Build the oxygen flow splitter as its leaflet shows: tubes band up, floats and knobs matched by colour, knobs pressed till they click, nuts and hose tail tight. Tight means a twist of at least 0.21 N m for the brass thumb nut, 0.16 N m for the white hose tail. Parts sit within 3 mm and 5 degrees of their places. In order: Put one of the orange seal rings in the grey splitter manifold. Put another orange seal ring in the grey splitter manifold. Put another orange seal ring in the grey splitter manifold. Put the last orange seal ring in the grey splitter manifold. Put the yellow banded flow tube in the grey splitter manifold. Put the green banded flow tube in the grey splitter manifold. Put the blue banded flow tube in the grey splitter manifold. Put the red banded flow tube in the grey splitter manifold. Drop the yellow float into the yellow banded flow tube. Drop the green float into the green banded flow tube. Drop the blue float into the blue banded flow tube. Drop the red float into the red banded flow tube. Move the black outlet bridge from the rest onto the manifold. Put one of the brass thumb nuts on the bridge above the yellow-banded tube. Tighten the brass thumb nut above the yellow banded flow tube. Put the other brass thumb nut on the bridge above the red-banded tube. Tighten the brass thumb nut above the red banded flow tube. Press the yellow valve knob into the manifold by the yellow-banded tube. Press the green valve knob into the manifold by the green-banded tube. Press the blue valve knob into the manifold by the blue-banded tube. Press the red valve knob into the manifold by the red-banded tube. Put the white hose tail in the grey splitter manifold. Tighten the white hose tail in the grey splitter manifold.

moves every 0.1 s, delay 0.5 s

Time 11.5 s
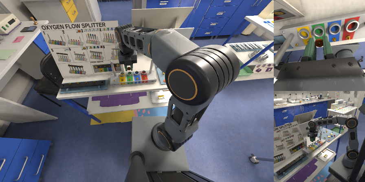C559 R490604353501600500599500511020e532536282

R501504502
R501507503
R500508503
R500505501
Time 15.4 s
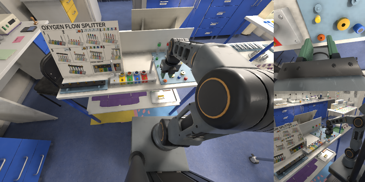C559 R549614347500600500599500511037e543533268

R499514502
R499516501
R500513500
R500508500
hold
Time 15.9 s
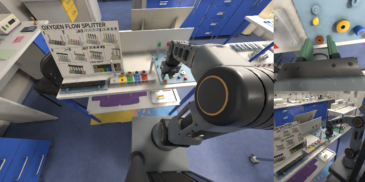C559 R549615346500600500599500511037e543533268

hold
R500500499501500500481
hold
hold
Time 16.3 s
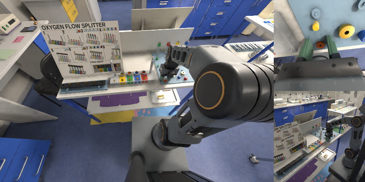C559 R549621347500600500599500511037e543534271

hold
hold
hold
hold
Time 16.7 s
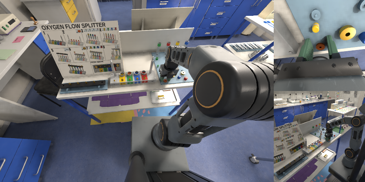C559 R549621347500600500599500511037e543533271

R501500501500500500496
hold
R500500500
hold
